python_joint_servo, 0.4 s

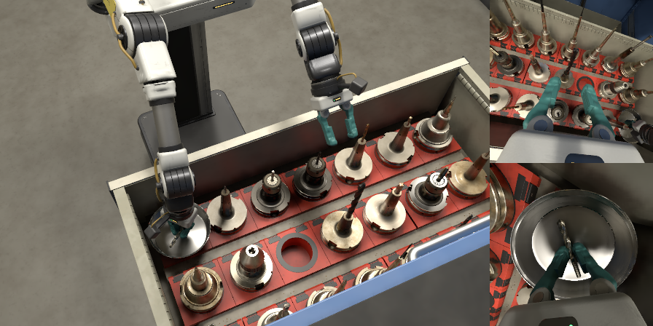R joints -6 84 -18 47 15 44 42, 621 -222 28, 12 -13 -98, -73 -68 0, 5. L joints -11 38 -8 88 -7 6 14, 671 142 298, 74 1 -67, 2 -100 0, 32. Torso joints 744. Camera 1107 -263 1117, -47 21 -86, 39 92 0
right.servo_j([-0.105, 1.467, -0.318, 0.817, 0.261, 0.762, 0.728])
right.gripper.move(0.005)
left.servo_j([-0.188, 0.662, -0.141, 1.542, -0.125, 0.107, 0.252])
left.gripper.move(0.032)
torso.move(0.744)

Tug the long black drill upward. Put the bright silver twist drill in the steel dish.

right.servo_j([-0.104, 1.472, -0.318, 0.812, 0.261, 0.764, 0.728])
right.gripper.move(0.027)
left.servo_j([-0.188, 0.664, -0.141, 1.540, -0.125, 0.108, 0.252])
